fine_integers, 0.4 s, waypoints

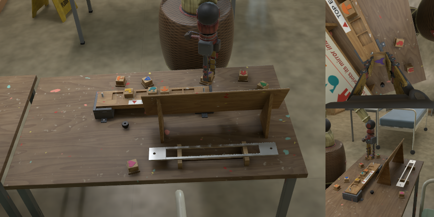R 463 -147 136, 0 1 -100, -74 67 1, 35. Base. Camera 1591 -682 1160, -69 20 -70, 35 94 -7
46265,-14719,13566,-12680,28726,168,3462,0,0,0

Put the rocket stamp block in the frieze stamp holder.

45921,-23051,12012,-17783,25939,107,2377,22,-61,-1
